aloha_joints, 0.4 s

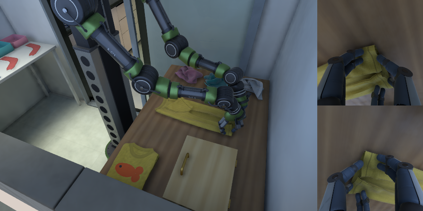R joints -16 29 57 11 -51 162, 663 -34 20, -5 -3 -100, -86 -50 6, 30, tips 0 -24 145, 12 23 147, -12 23 146. L joints -13 27 61 13 -52 158, 662 73 20, -4 3 -100, 86 -50 -5, 30, tips 0 24 146, 12 -23 147, -12 -23 147. Torso joints 674. Base. Camera 704 -719 813, -39 61 -69, 87 48 -7
[-0.220, 0.465, 1.062, 0.230, -0.914, 2.749, 0.24, 0.000, 0.024, 0.146, 0.012, -0.023, 0.147, -0.012, -0.023, 0.147, -0.287, 0.507, 0.995, 0.188, -0.882, 2.829, 0.24, 0.000, -0.024, 0.145, 0.012, 0.023, 0.147, -0.012, 0.023, 0.146, 0.674, 0.000, 0.000, 0.000]

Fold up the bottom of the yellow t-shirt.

[-0.220, 0.461, 1.060, 0.231, -0.909, 2.747, 0.19, 0.000, 0.019, 0.144, 0.012, -0.019, 0.146, -0.012, -0.019, 0.145, -0.287, 0.505, 0.989, 0.190, -0.873, 2.826, 0.19, 0.000, -0.019, 0.144, 0.012, 0.019, 0.146, -0.012, 0.020, 0.146, 0.674, 0.000, 0.000, 0.000]
